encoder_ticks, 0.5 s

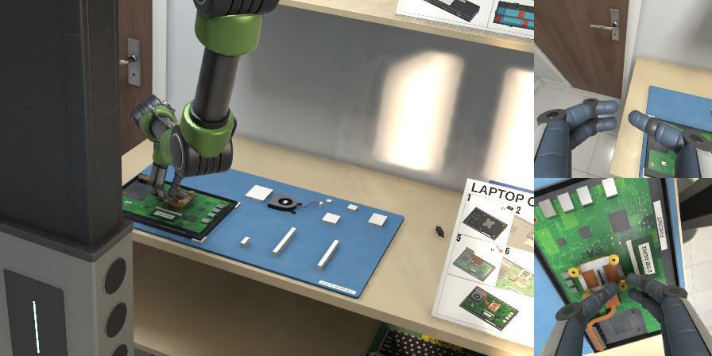R joints -48 14 70 -34 -67 -112, 443 110 902, -6 0 -100, -98 20 6, 11, tips 0 -15 146, 12 13 146, -12 13 147. L joints 42 -13 129 57 -96 58, 461 371 1152, 71 15 -68, 18 -98 -2, 12, tips 0 15 129, 12 -14 130, -12 -14 131. Torso joints 819. Base. Camera -997 -737 1854, 82 33 -47, 41 -91 7
1500,2202,2845,1662,1281,777,11,0,-15,146,12,13,146,-12,13,147,2525,1905,3518,2692,952,2705,12,0,15,129,12,-14,130,-12,-14,131,819,0,0,2048

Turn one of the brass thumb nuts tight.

1551,2153,2904,1949,1499,161,11,0,-14,145,12,14,146,-12,13,147,2525,1905,3518,2692,952,2705,13,0,15,129,12,-14,130,-12,-14,130,819,0,0,2048
